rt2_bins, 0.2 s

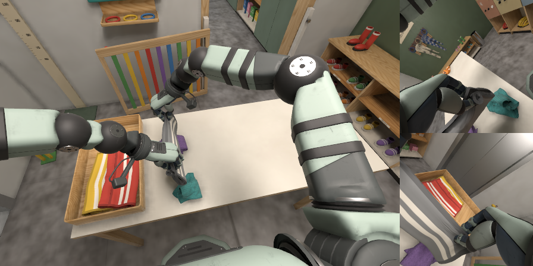R 556 24 211, 0 1 -100, 6 100 1, 2, tips 14 24 105, 18 39 104, 4 39 105, -11 39 102. L 364 19 210, 1 -7 -100, 1 100 -7, 6, tips 11 -32 104, 15 -50 104, 3 -50 105, -11 -44 102. Base. Head -12 54. Camera 128 -14 691, 57 -12 -81, -21 -98 0

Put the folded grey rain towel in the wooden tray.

0 128 128 128 128 128 128 255 128 128 128 128 128 128 128 128 128 128 128 128 128 128 128 128 128 128 255 128 128 128 128 128 128 128 128 128 128 128 128 128 169 128 128 128
